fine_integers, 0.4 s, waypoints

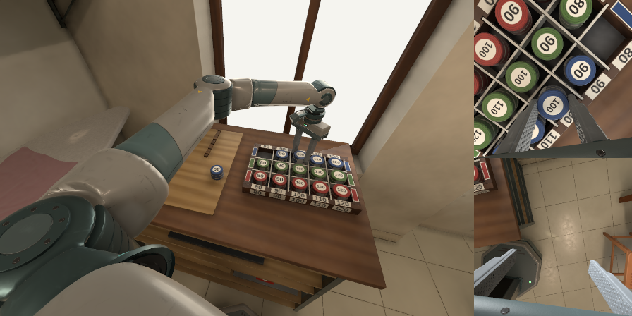R 473 -339 283, 0 0 -100, 0 -100 0, 128. L 734 152 63, 0 0 -100, 36 93 0, 53. Base. Head 35 43. Camera 124 46 579, 59 41 -69, 57 -82 0
47342,-33926,28309,-31401,7,24,12800,73429,15227,6297,-5768,-30862,-14,5317,0,0,0,6080,7592

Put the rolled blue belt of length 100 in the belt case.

47319,-33954,28303,-31406,9,11,12800,73464,15243,5270,-5784,-30874,-22,4330,12,-2,-1,6077,7592
